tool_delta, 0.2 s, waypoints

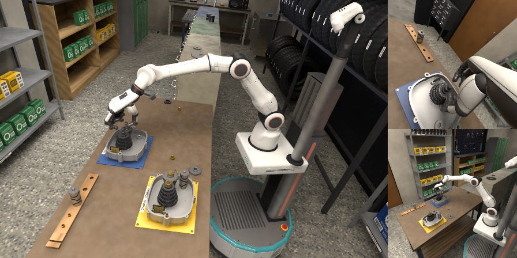R -277 700 962, -2 100 -3, -90 -3 -43, 22, tips 24 36 155, 24 96 157, 9 61 98, -14 58 86, -31 57 77. Base. Camera 839, 6 57 82, 100 -10 0

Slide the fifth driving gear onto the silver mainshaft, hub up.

R517482482500500505499t500501499i500501500m499501505r500500506l501500504 B500500500
